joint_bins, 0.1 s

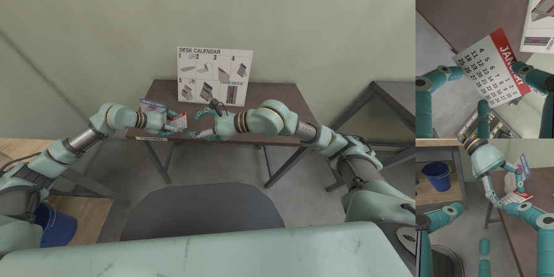R joints 54 41 -57 135 -138 65 -65, 423 7 207, 32 81 -50, 76 -53 -37, 67, tips 0 -42 147, 36 21 147, -36 21 147. L joints 49 47 -54 111 -123 63 25, 532 107 113, 37 -67 -65, 89 4 46, 72, tips 0 51 147, 34 -23 146, -34 -22 146. Torso joints 379. Base. Camera 99 -5 586, 60 -4 -80, -7 -100 0

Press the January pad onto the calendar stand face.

128 121 123 111 129 122 119 121 128 128 128 128 128 128 128 128 128 115 133 133 128 120 107 124 103 128 128 128 128 128 128 128 128 128 128 128 128 128
